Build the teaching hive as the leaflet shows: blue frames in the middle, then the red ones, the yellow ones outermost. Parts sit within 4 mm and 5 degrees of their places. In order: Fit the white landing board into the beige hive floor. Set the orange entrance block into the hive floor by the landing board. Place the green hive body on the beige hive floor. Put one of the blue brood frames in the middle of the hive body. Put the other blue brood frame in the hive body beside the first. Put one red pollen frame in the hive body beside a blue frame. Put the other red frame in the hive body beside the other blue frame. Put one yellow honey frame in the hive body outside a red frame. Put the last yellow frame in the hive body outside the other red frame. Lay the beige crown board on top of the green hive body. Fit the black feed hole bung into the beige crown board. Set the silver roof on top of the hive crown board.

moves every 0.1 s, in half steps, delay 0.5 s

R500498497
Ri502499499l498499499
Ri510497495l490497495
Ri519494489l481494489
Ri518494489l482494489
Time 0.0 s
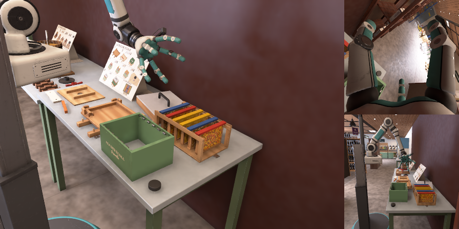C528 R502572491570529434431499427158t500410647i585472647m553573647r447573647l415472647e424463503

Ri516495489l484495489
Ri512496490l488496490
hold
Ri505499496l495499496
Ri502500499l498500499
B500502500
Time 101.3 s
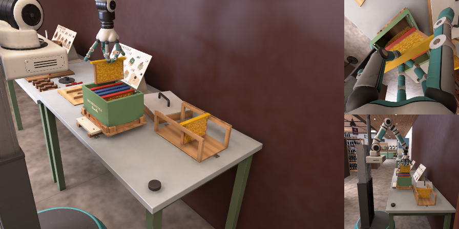C528 R430598578501600500565499424020t500482647i602467638m510514646r490514647l397466637e401457520

R501578498
R500564496
R498544495
R499520497
R499504497
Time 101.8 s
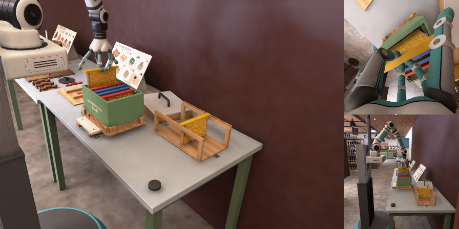C528 R422614582500600500565500424020t500482647i602467638m510514646r490514647l398466637e401463531

hold
hold
R501502498500498500500
R503504499
R502506496
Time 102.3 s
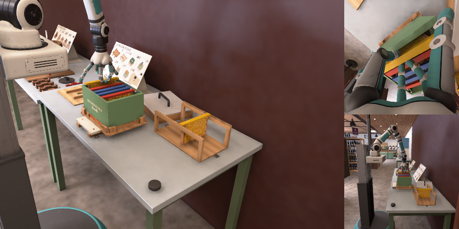C528 R422627582500600500566500424020t500482647i602467638m510514647r490514647l398466637e405472541

R500506496t500504498i503499497r500497499l500500501
Rt500501500i501500499m500499500r500499500l500500501
Rt500499500i501500500m500501500r499500500l501500500
Rr499500500
Rt500498500m501501500r499501500
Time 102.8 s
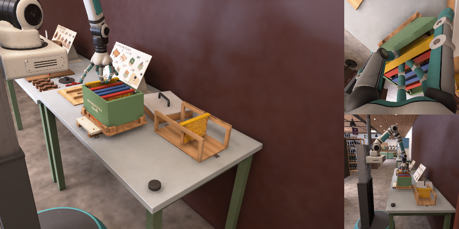C528 R422628583500600500566500425020t500482647i602467638m510514646r490514647l398466637e405473542

Rt500498500l499500499
Rt500496501m502501500r499502500
hold
Rt500495501
hold
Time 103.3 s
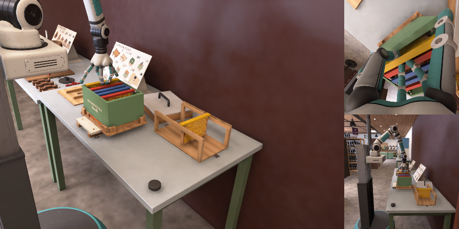C528 R422629582500600500566500425022t500482647i602467639m511516647r489515648l399467638e405473542

Rt500495502
Rt500495502
hold
R501496498t500493502m501501500r499501500
R504484495503500499500t500491502
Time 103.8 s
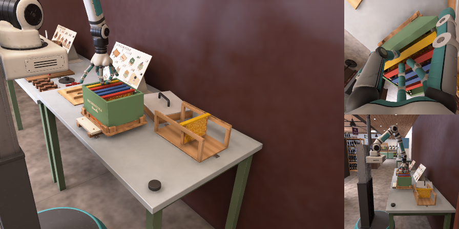C528 R422628582500600500566500425025t500480646i603467638m512517647r488517647l398467637e405473542

R510468492505500498500t500491502
R532462479513502495500t500499500i504498497m501501500r499501499l495499497
R556464469520504490500t500504499i507497494l493498495
R574466459525504485500t500505499i508497493l492498494
R580468456524506480500l494498495
R569474461519506482500
R555480471515504487500l497499497
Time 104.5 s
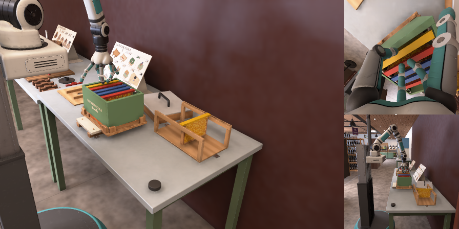C528 R423625582501600502566501425032t500472648i603467638m513518647r487518647l398467637e405471539

R552482473513504486500i504499496
R556482469511504485500t500501500
R571480460511506481500
R587478454512508479500i502499498
R593484451506508483500
